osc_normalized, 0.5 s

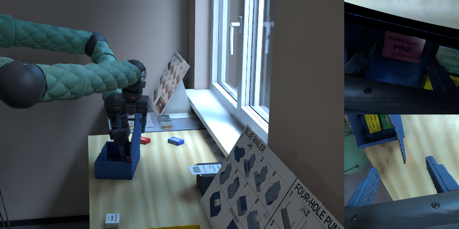R 723 -125 216, -6 22 -97, 99 -9 -9, 73. L 689 72 34, 17 -1 -99, -10 -100 0, 78. Base. Camera 834 -1845 798, 2 95 -30, 100 -2 0

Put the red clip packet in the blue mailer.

[-0.003, 0.001, 0.003, 0.000, 0.000, 0.000, -0.33, -0.082, 0.206, 0.374, -0.001, -0.009, 0.256, -0.42, 0.000, 0.000, 0.000]
